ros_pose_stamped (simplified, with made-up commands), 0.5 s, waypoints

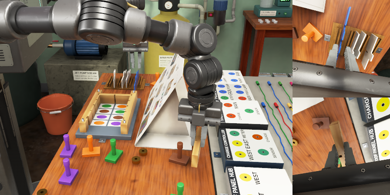R 655 -378 119, 0 0 -100, 96 -27 0, 15. L 474 251 107, 0 0 -100, -100 9 0, 18. Base. Camera 507 -1091 624, 1 89 -45, 100 -2 -2
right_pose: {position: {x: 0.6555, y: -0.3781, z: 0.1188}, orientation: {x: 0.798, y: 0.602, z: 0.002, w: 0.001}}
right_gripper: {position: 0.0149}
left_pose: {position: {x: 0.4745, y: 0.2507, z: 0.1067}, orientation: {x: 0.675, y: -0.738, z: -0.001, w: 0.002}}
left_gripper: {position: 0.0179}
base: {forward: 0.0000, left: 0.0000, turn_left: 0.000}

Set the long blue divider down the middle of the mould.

right_pose: {position: {x: 0.4686, y: -0.3623, z: 0.1188}, orientation: {x: 0.933, y: 0.359, z: 0.001, w: 0.001}}
right_gripper: {position: 0.0004}
left_pose: {position: {x: 0.4740, y: 0.2503, z: 0.1063}, orientation: {x: 0.674, y: -0.739, z: -0.001, w: 0.001}}
base: {forward: 0.0001, left: 0.0000, turn_left: 0.000}
